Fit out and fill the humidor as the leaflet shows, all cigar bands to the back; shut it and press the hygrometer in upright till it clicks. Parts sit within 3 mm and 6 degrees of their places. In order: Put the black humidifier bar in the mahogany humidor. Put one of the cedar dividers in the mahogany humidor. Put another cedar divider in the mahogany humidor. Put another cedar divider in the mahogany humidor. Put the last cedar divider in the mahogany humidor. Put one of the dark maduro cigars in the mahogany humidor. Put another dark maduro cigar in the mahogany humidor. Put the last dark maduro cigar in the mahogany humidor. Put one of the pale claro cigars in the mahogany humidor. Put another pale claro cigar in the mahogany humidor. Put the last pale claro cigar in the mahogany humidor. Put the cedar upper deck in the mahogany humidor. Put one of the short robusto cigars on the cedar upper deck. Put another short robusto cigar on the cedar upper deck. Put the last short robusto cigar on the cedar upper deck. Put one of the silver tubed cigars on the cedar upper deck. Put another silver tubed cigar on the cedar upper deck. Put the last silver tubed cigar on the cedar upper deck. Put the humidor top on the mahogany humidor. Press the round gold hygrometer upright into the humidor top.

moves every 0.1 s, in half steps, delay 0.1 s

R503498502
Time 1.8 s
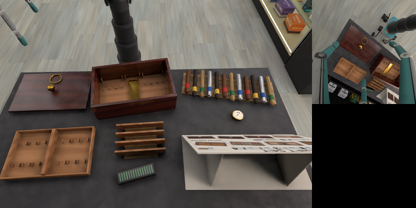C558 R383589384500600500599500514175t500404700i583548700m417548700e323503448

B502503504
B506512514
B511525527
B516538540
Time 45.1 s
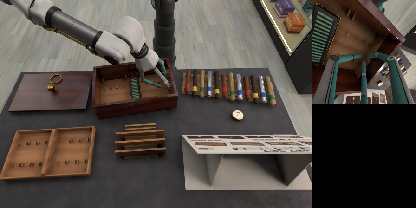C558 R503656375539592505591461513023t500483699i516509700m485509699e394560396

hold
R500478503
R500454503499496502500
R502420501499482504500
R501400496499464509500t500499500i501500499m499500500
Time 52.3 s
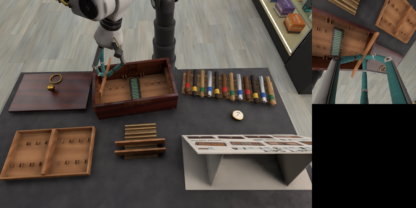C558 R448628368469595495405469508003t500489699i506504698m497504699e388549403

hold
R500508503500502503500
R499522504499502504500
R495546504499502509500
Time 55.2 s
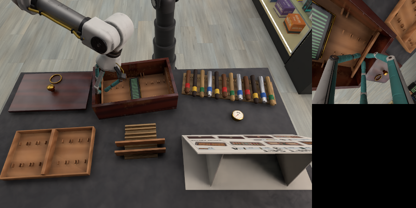C558 R439652367460591494409459488020t500482699i513506698m485507699e390553401

Ri509508502
hold
Ri506508502m496506502
hold
Ri505509502m497506502
hold
Rm498507502
R493496500i504509502
R494490501m499507502
R494480501501500498500i503510502
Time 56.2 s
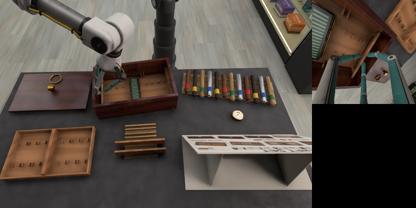C558 R439652367460592494409460487024t500483699i517507700m483508699e390553401

R497468500m500507502
R506462502i502510501
R521466505500500500500i501510501m501507501
R536480508i500509501
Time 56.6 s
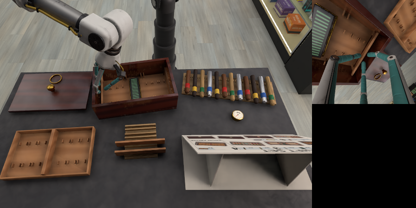C558 R439648367461592494409461487025t500483699i518509700m483509701e389552402

R549498507
R546520508i498496499m501496499
R531540505i497492498m501494498
R509546504i497492498
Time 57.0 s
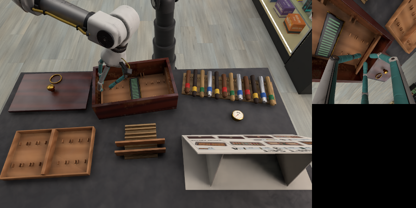C558 R446647367461592495409461487029t500483699i518517701m484514701e393555397

R491540503
R480524501
R477512501i500499500
R478504500
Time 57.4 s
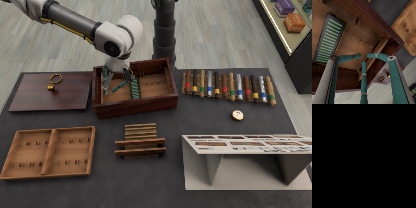C558 R446654368461592495409460487022t500483699i515509699m485509699e394558396

R478502500
R481500499
R486500500
hold
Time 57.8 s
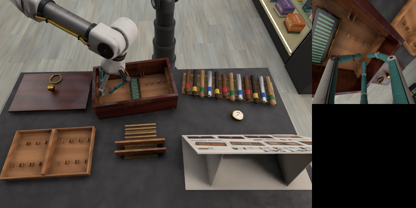C558 R441656367461592495409461487022t500483699i515509699m485509699e392555398

hold
hold
R500478503
R500456503500498500500t500499500i500501501
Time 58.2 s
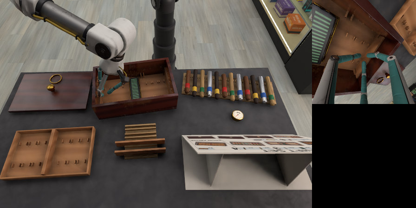C558 R441656367461592495409461487021t500483699i515508699m485508699e392555398

R500422503501486496500
R503402500503472492500i501501500m499501500
R515402479504454488500
R533420452508442486500t500499500
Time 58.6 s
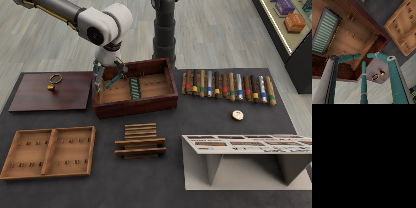C558 R441643366464593492410463478023t500482699i515509700m485509699e389551402

R554450426509434484500m499500500
R566472405510432485500t500499500i501500500m499500500
R572488397510434485500t500499500
R574492393510436485500t500499500i501501500m499501500
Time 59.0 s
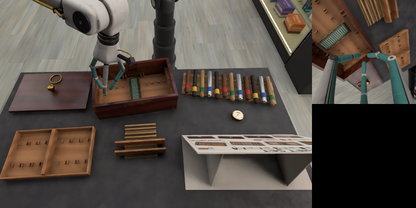C558 R450635353477596486422473444025t500481699i516509699m483509699e388549403

R575494392512436486500
R577494390512436489500
R577494390514436490500
R575496392513436492500t500499500i501500500m499500500e572542431
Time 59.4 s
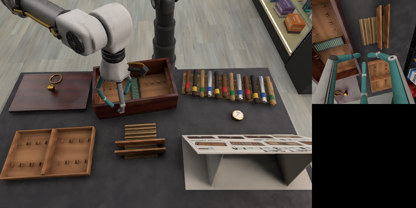C558 R464635335489599488446484418027t500480700i517510699m483510699e396556393

R572500397513432492500
R566512405515432493500
R555540421513436495500
R541568441512446496500
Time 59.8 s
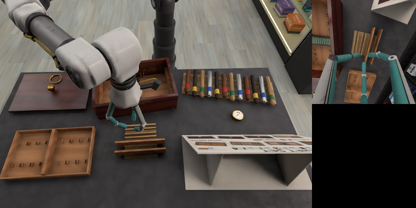C558 R476636317497600495480494402029t500479700i518510700m482510699e409563382

R524576468508460499500
R511564488506472499500
R503538500
hold
